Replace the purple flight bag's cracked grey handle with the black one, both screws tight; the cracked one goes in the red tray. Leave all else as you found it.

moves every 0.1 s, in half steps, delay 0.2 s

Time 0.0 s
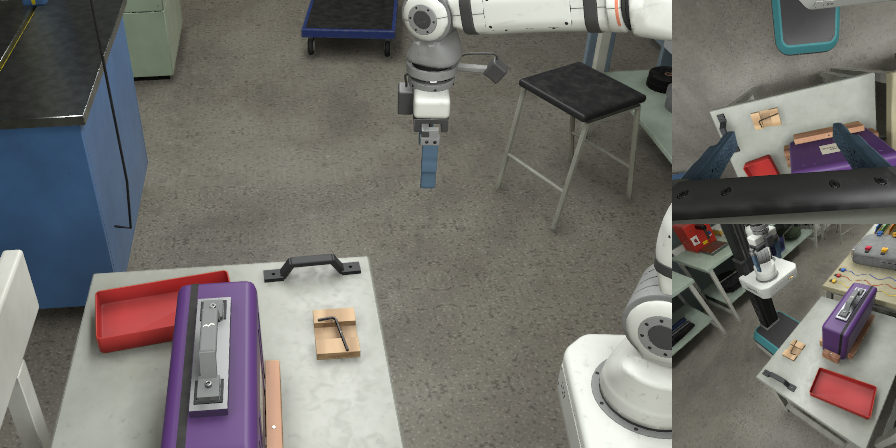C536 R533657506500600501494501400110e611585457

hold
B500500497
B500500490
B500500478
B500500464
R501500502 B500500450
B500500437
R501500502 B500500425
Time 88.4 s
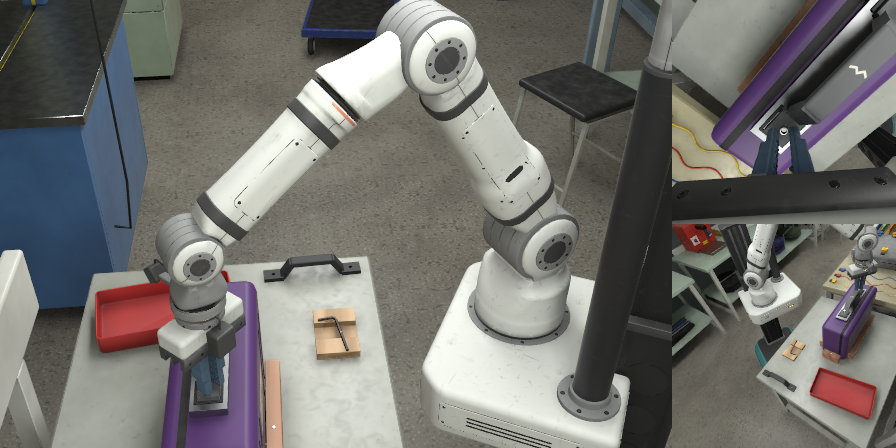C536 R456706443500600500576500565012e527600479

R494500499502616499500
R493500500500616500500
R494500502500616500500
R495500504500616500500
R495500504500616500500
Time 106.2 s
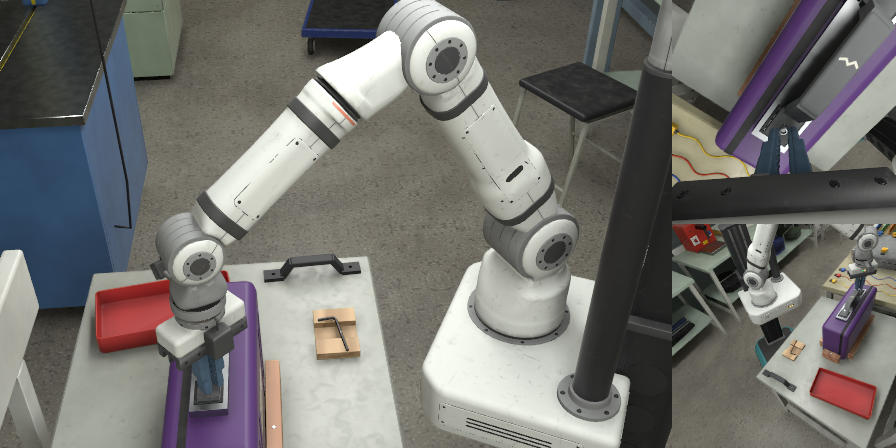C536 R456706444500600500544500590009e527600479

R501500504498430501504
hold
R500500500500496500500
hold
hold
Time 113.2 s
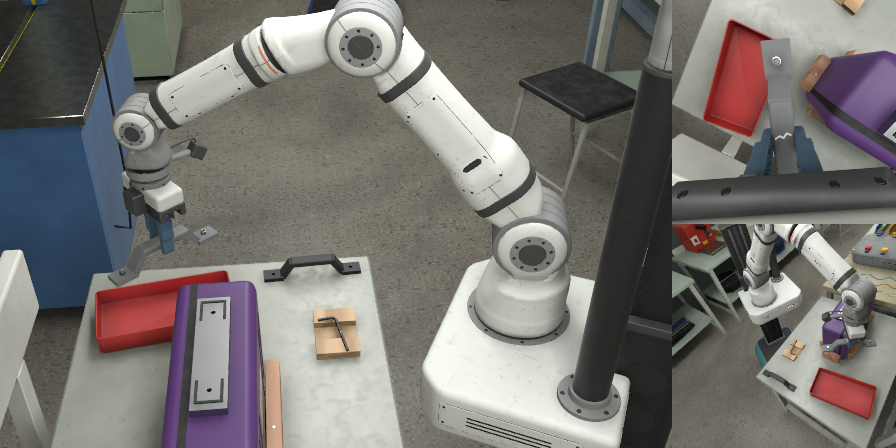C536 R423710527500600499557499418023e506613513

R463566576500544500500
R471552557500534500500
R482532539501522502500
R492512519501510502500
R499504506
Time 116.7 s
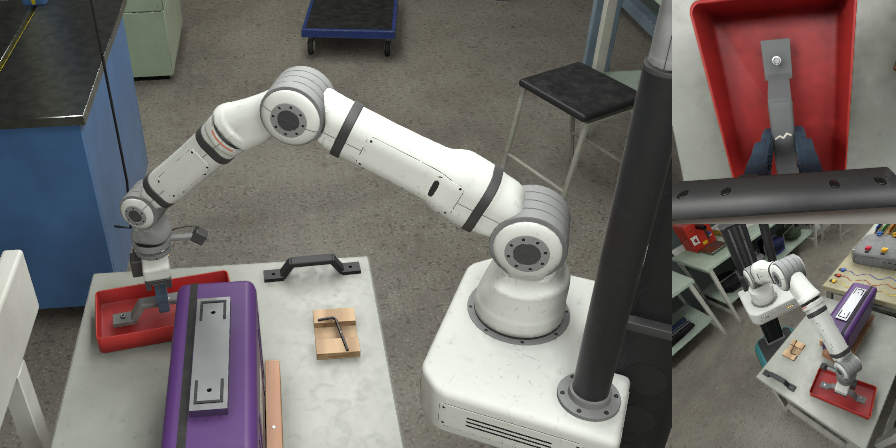C536 R414759545500600500525500403023e485644526

R500508500
R500508500
R500508500
R500508500
R500498500
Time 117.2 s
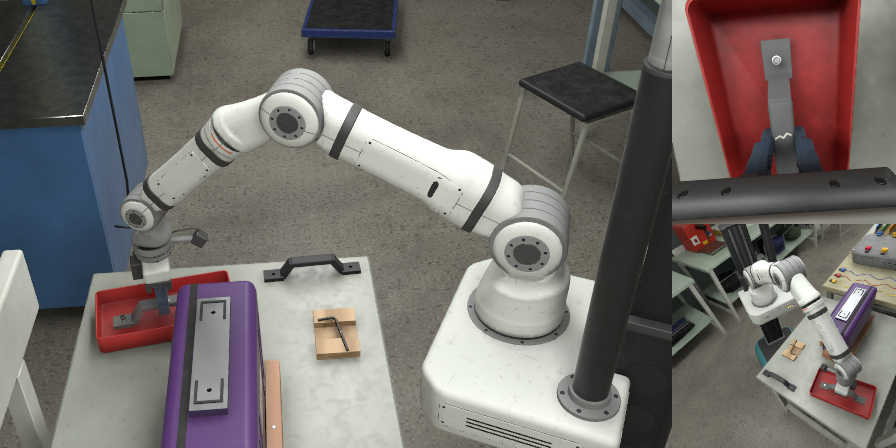C536 R414760545500600500525500403023e485645526

hold
hold
hold
hold
hold
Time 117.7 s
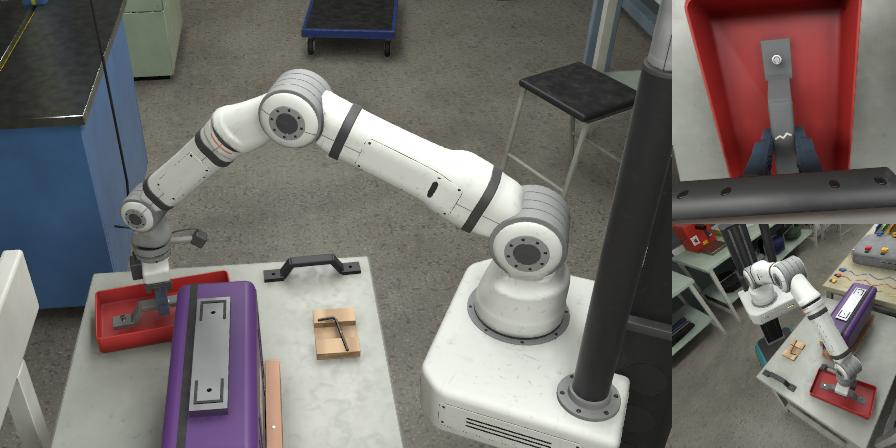C536 R414760545500600500525500403023e485645526

hold
R502500499500500500513
hold
hold
hold
hold
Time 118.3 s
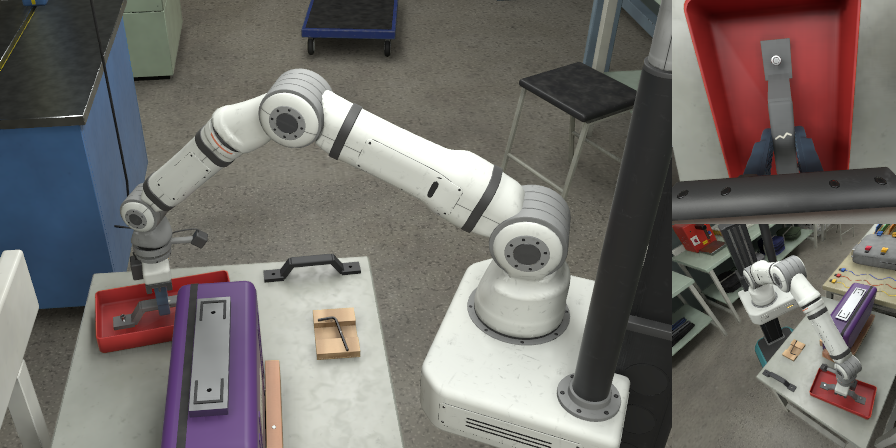C536 R414760545500600500525500403032e485645526

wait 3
R501488502
R502478503
R515464506
R530460513500502500510
R557464525
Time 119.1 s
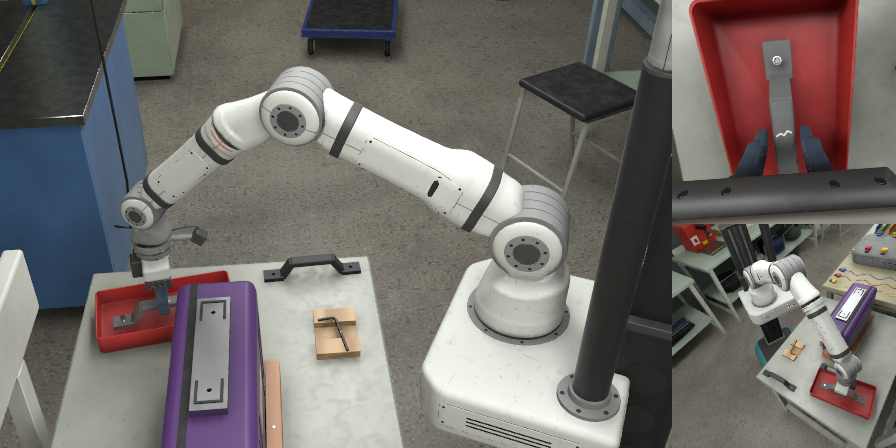C536 R415757546500600500525500403036e487642526

R583478537500504500500
R602488545500504500500
R609492548500506500500
R610496549
R610496549502504499500
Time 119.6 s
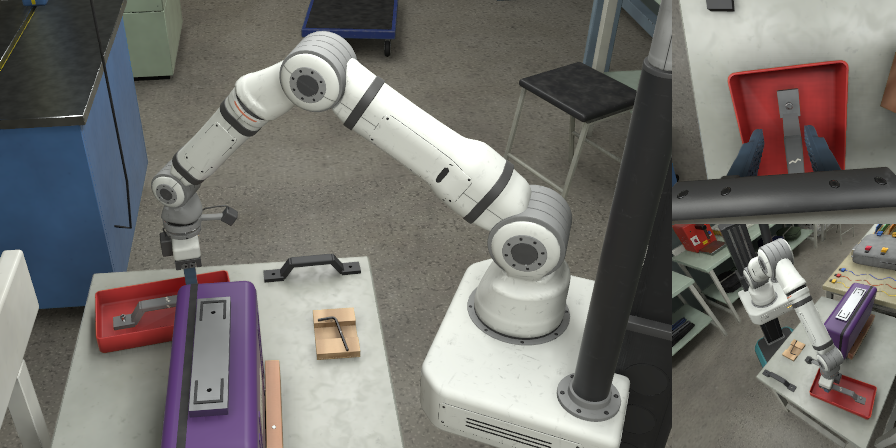C536 R434751553499600500522500403046e498627531

R610496549500506497500
R612496548499506498500
R612498551500504500500
R610496549502504499500
R610496549502506499500
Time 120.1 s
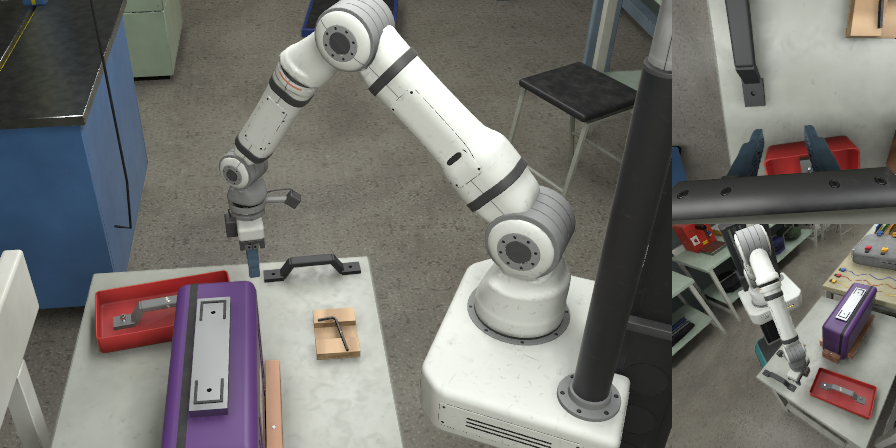C536 R462751566499600500518500402046e512616540

R606498547
R591504541500504500500
R571508531
R543512517
R520512510500502497500
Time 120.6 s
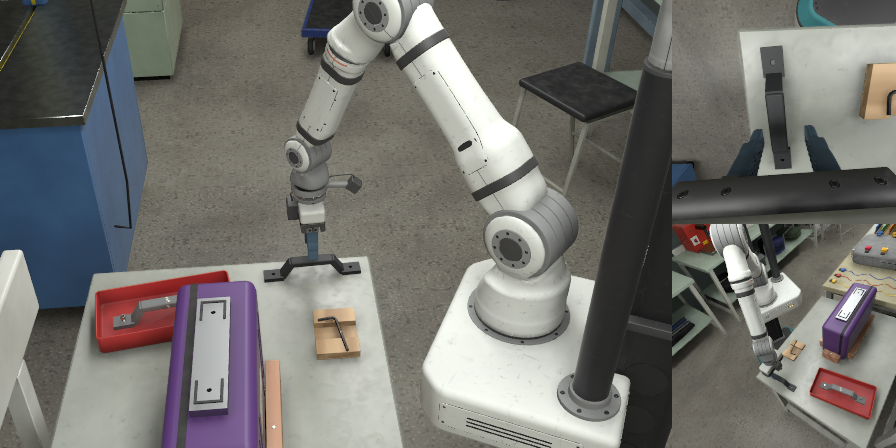C536 R490751578499600500514500401046e524612548

R507510502
hold
hold
hold
R497506500
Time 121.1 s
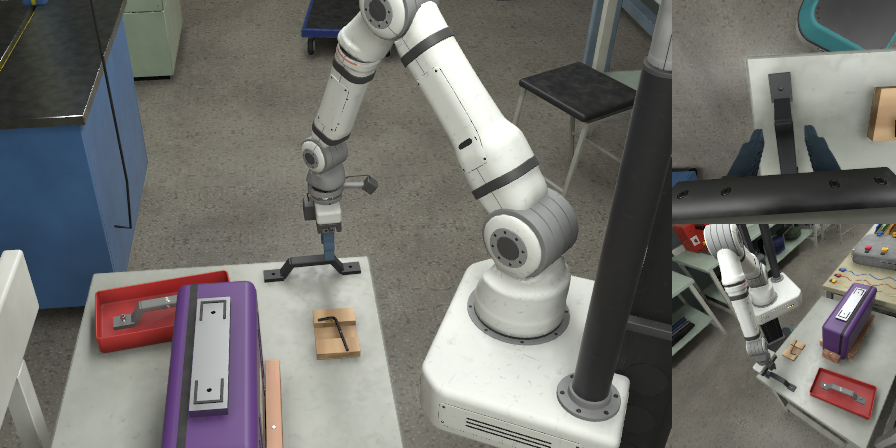C536 R493753579500600500513500401046e524613549

R496516501
R494530499500498500500
R494538499
R497534500
R500522500
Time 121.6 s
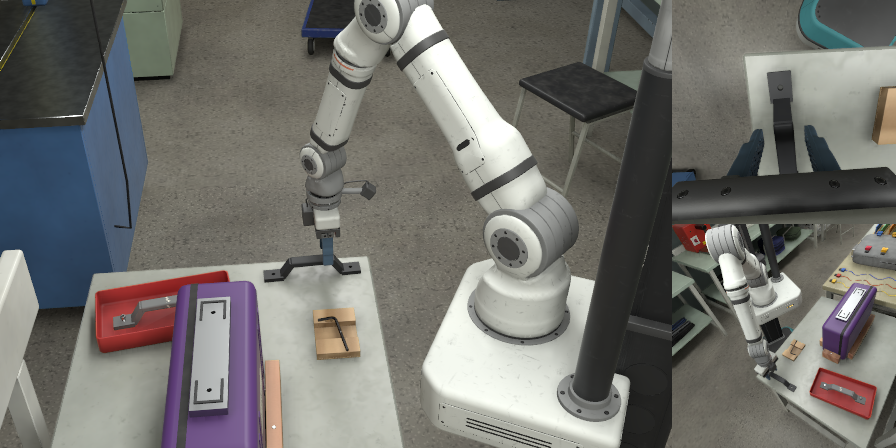C536 R492759579500600500514500401046e521616552

R500510500
hold
hold
R500500500500500500468
hold
hold
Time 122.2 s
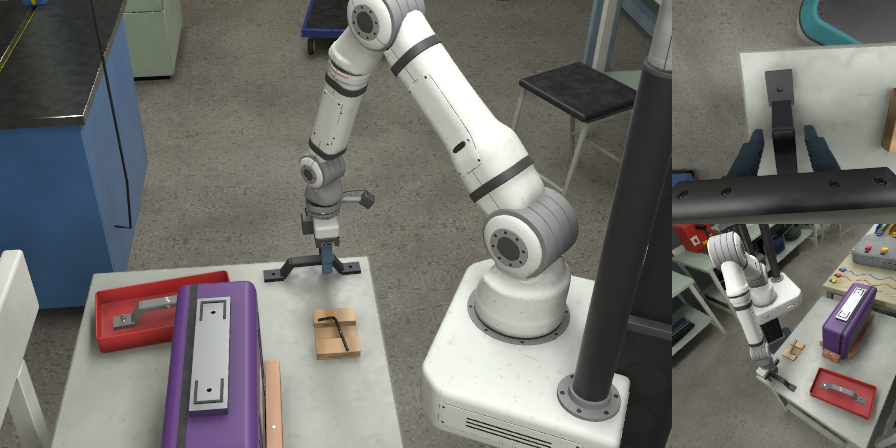C536 R492762579500600500514500401046e519619553

hold
hold
hold
hold
hold
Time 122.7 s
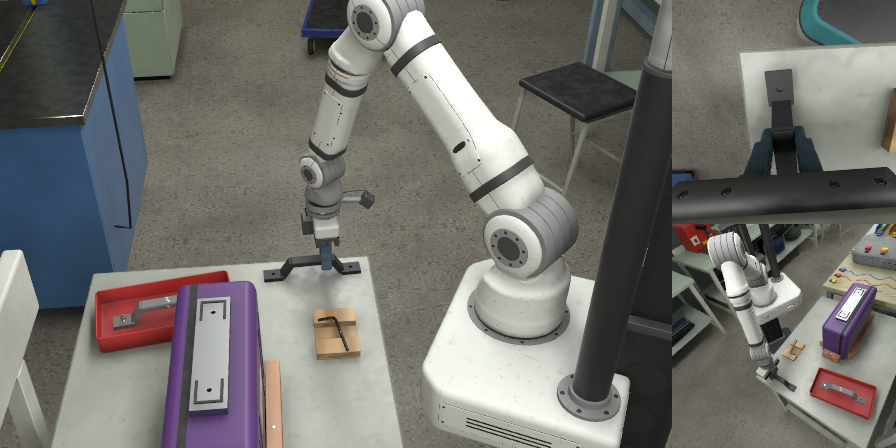C536 R492762579500600500514500401023e519619553

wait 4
R500494500
R500486500
R497468490500496500500
R493450478500490500500
R487428462500484500500
R481416449498480501500
R478412439498476501500
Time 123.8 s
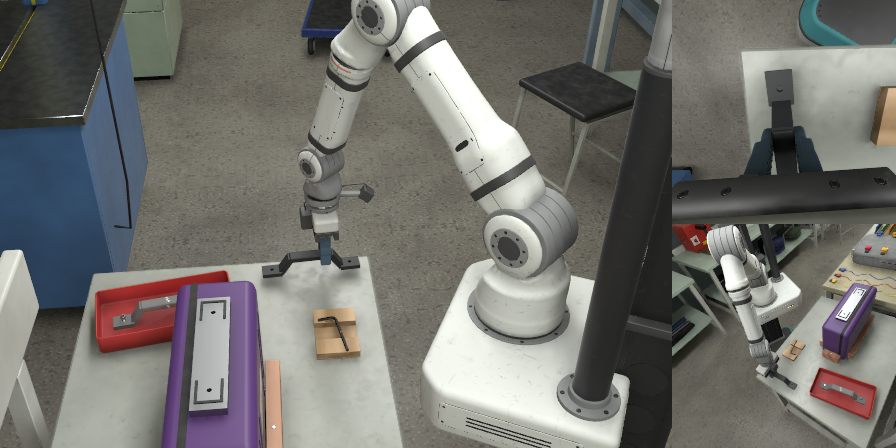C536 R491754576500600501518500402023e523611546

R478410434500474500500
R476410433500472500500
R478410434498472501500
R476412435497472500500
R476410435499474498500
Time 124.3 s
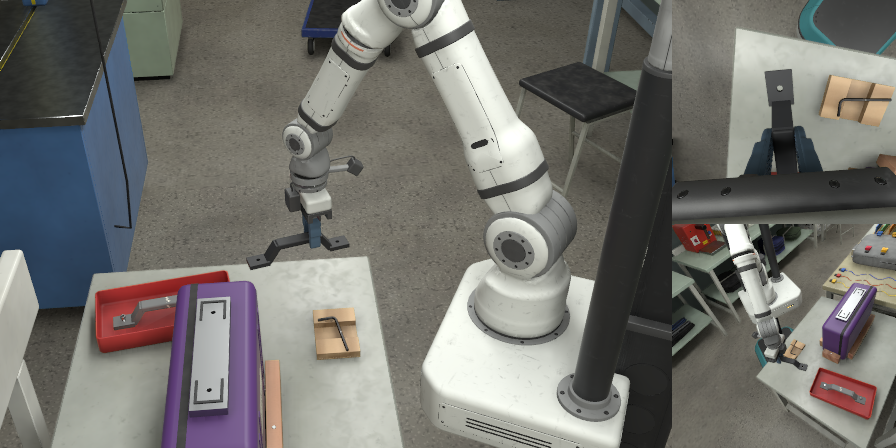C536 R485731560500600501540501408023e533597527

R475410434500474500500
R476412433498472501500
R475418431498470501500
R472428426500470500500
R469448416500466500500
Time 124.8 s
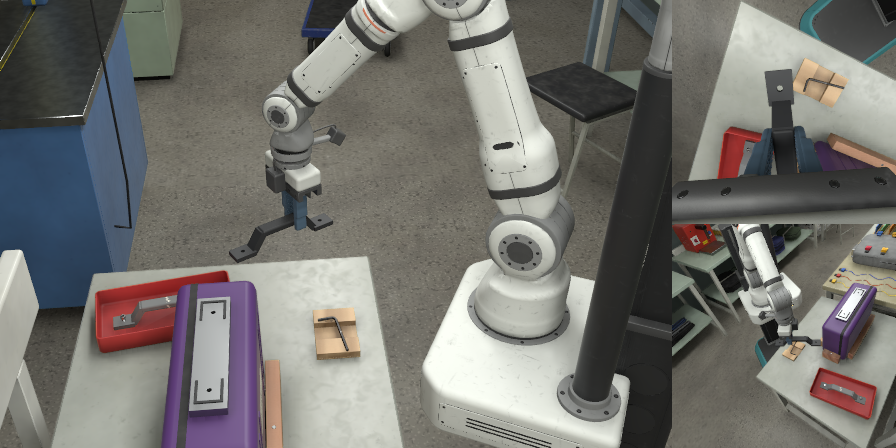C536 R478706541500600500563501423023e545590513

R466468405497462500500
R463486398497458500500
R462494393500458500500
R462498393500456500500
R462498393498456501500
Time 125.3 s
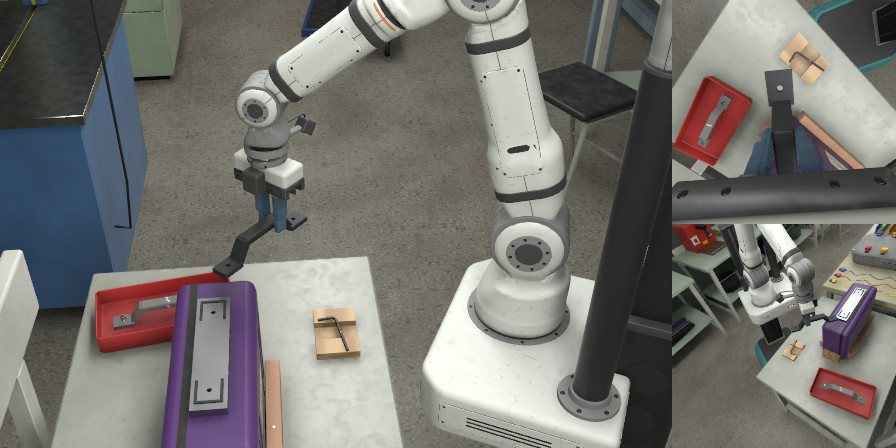C536 R469698517500600501586500448023e546589505

R460498392498456501500
R462498391498456501500
R462498391497456500500
R461500396497458500500
R465504408498462501500
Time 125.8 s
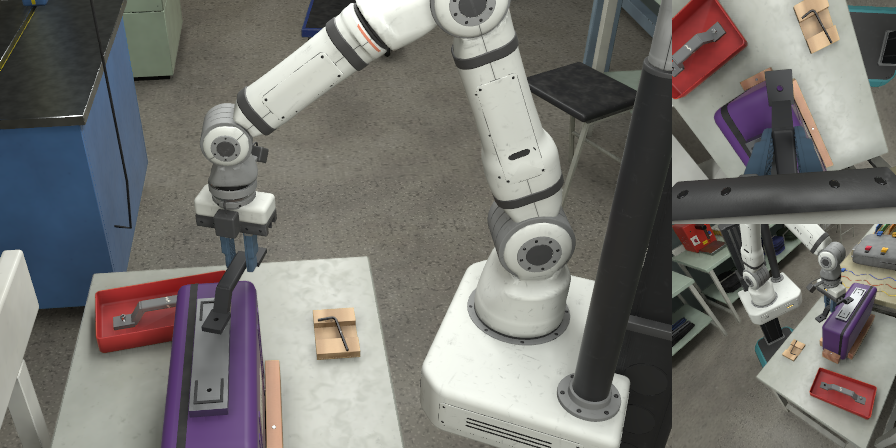C536 R460697492500600501598500482023e538592498

R473506425498470501500
R484508452498480501500
R489508476500490500500
R496506491
hold
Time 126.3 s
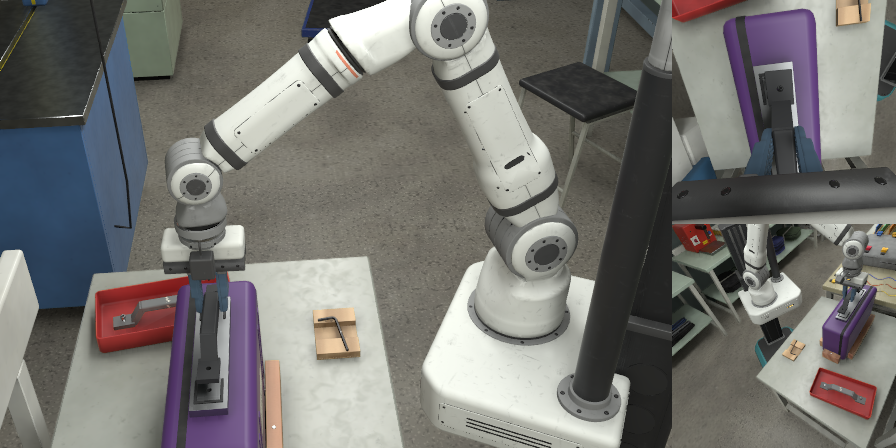C536 R453698473500600500600500509023e532595491

hold
hold
R498504501
R498510501
R498514501
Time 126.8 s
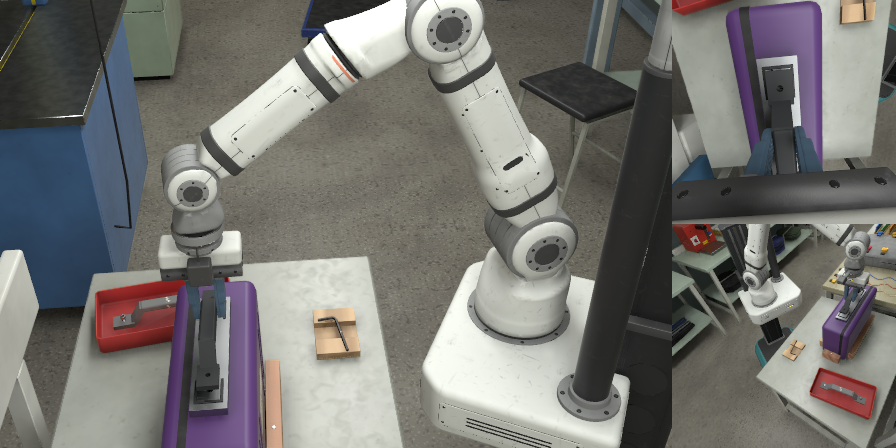C536 R452699472500600500600500509023e531595491

R500512500
R500508500
R500502500
hold
hold
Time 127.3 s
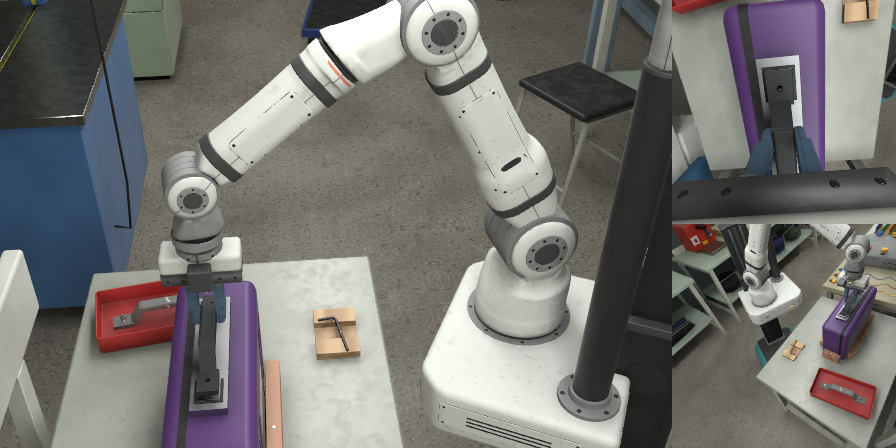C536 R452702472500600500600500509023e530596491

R500500500498500501500
R500504500
R500506500
R502508499
R502508499
R500508500
R500506500
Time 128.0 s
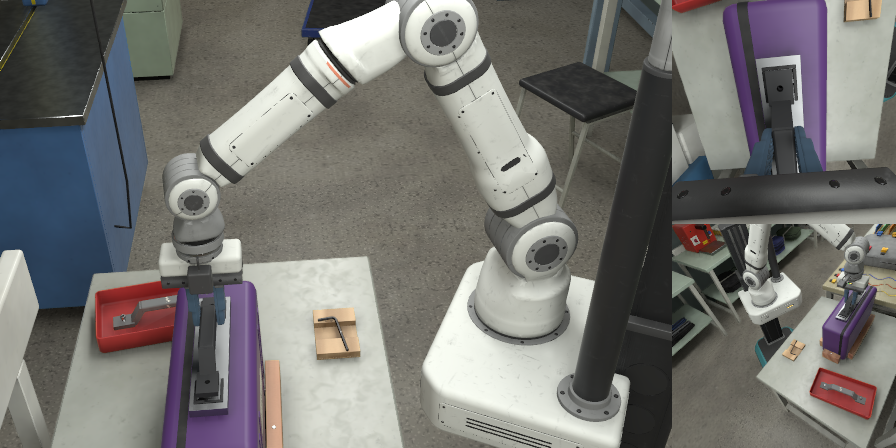C536 R452703472499600500600501509023e529596491

R500506500
R500498500
hold
R500498500
hold
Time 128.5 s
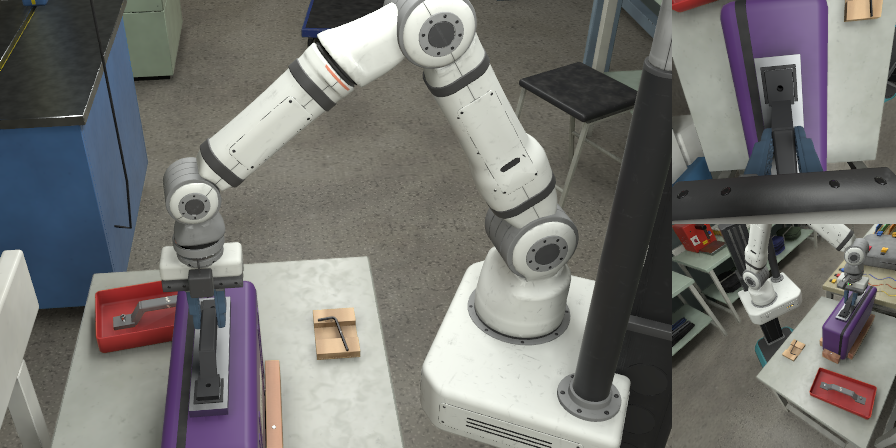C536 R452704472499600500600501509023e529596491

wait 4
R500500500
hold
R499502498
R499504498
R500506500
hold
R500500500
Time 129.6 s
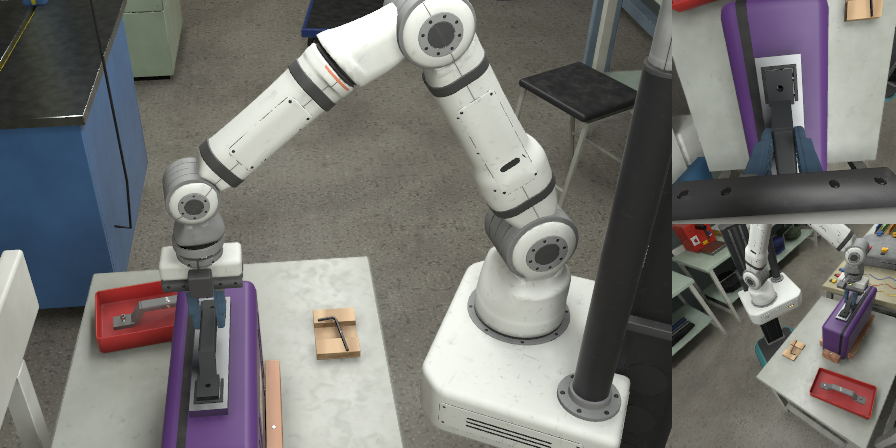C536 R452704472499600500600501509023e529596491

hold
hold
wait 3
R500500500499500498511
hold
hold
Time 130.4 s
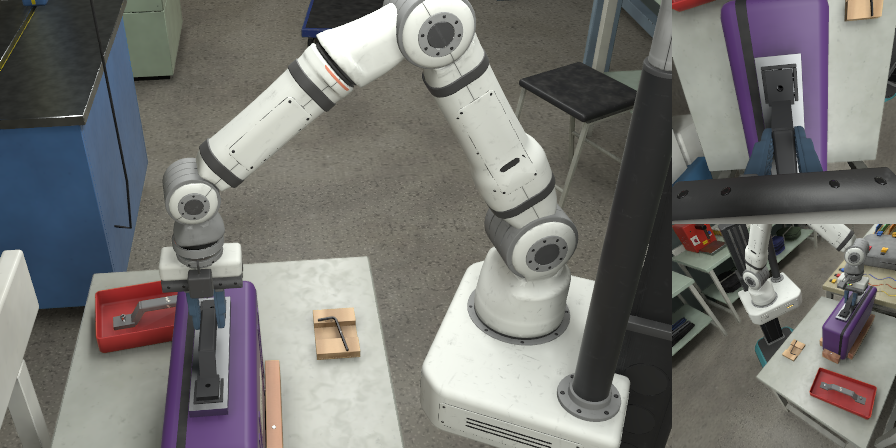C536 R452704472500600500600500509024e529597491

hold
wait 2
R500490500
R498482501
R493468508500502500500
R483462518500504500482
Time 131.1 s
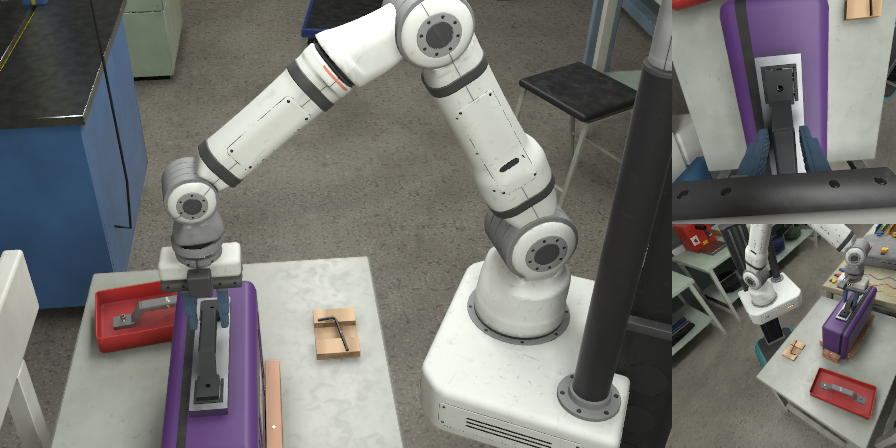C536 R452703472500600499600500509034e529596491

R466468538500508500500
R449484559500514500500
R436506574500516500500
R431520580500518500500
R427528583501518502500
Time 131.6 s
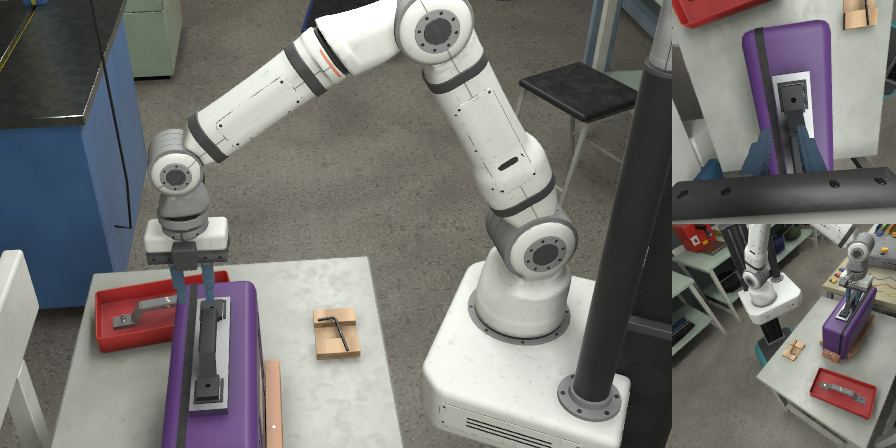C536 R442697483500600499600500500016e525598495

R426532581501520502500
R428538580500518500500
R433544576502518499500
R437556573503518500500
R442568566501520502500
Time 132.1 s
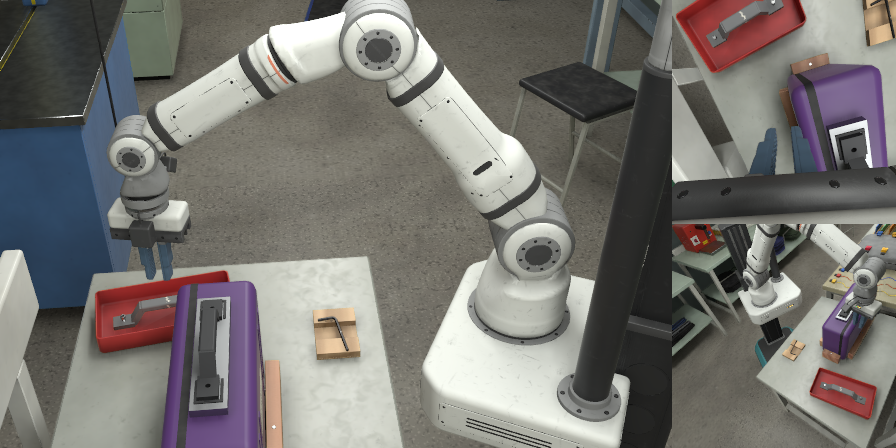C536 R426704502500600499599499485016e508609503

R446578561501520502500
R449582559500518500500
R451584558500518500500
R451586558501518502500
R450586556501518502500
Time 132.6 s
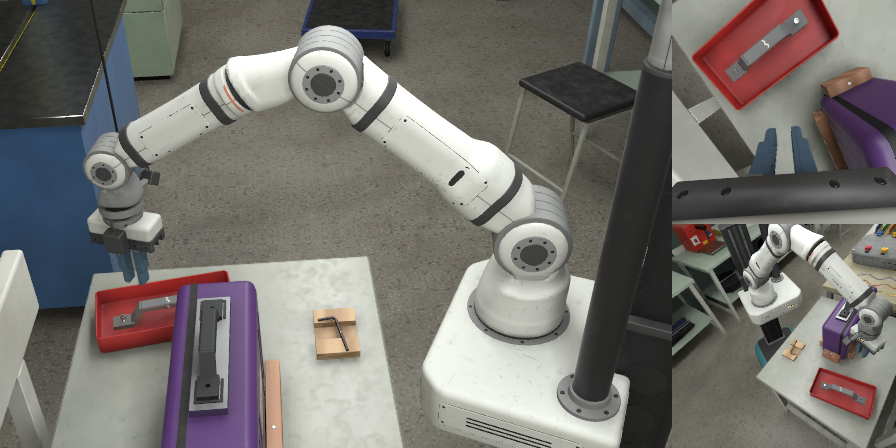C536 R411723519501600499595499469016e493627511

R450584556501518502500
R451584555500518500500
R456584551500518500500
R466580538501514502500
R478568527501508502500
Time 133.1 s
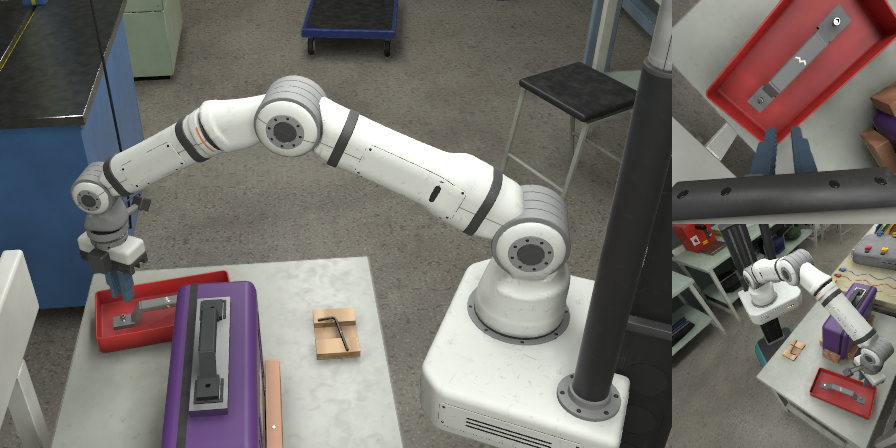C536 R399745534501600499589499454016e480652520

R488546514501504502500
R496526505
R500510500
hold
hold
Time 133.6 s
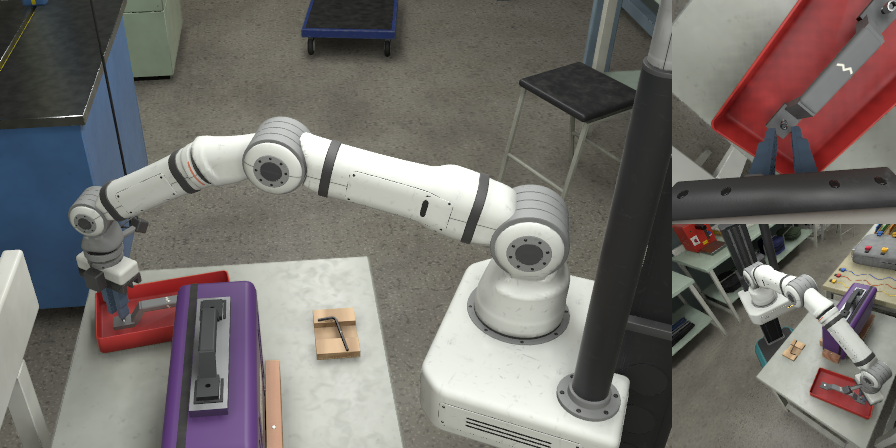C536 R394758539501600500586499449016e478663522

hold
R500506497
R500514497498500501500
R500518497
R500514500
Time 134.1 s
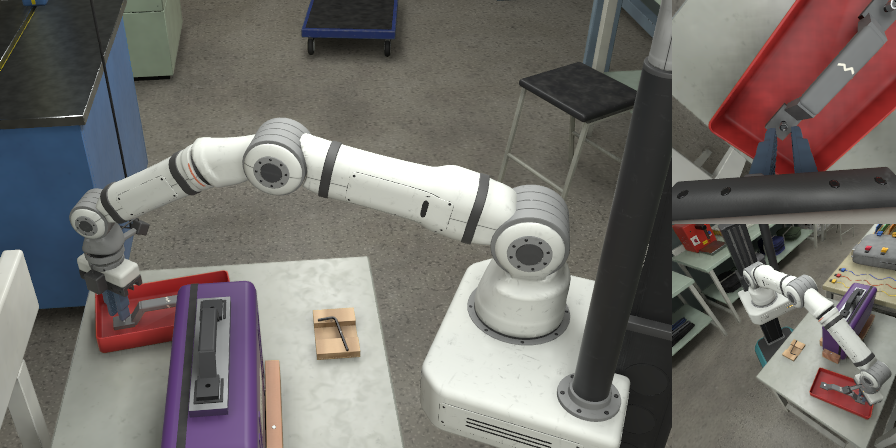C536 R394760538500600500586500449016e477664522

R500508500
hold
hold
R500498500500500500484
hold
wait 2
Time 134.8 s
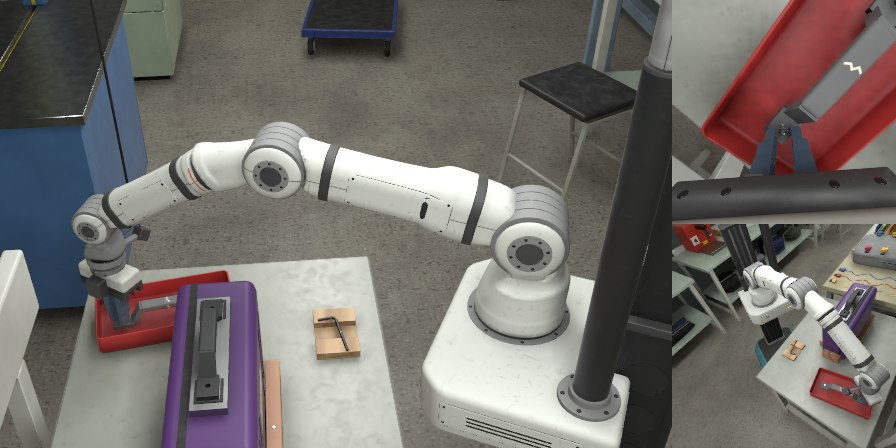C536 R394762538500600499586500449016e477665522

hold
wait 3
R500496500
R500490500
R500474500
R502458499
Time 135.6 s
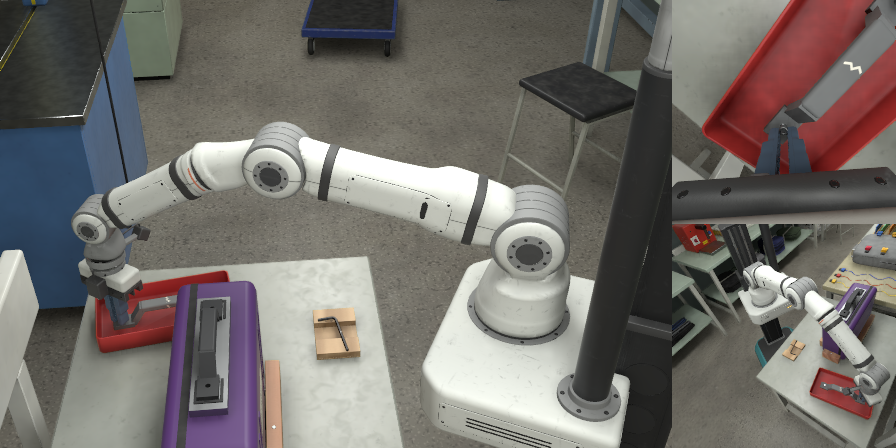C536 R394761538500600499586500449008e477665522

R506436491501494502500
R514422479500484500500
R527414459500470500500
R542418443500458500500
R550422430500450500500
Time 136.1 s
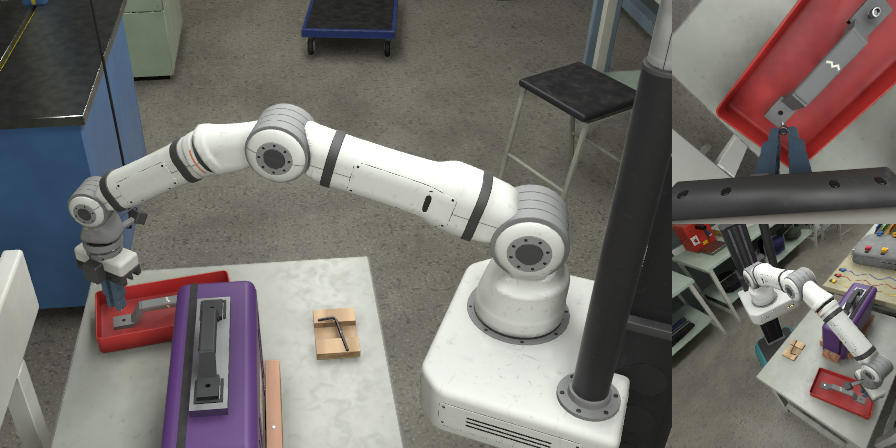C536 R397745534499600499591500459008e481650519

R553426422500446500500
R553428422499444498500
R555428420500442497500
R553428422500442500500
R553430422500444500500
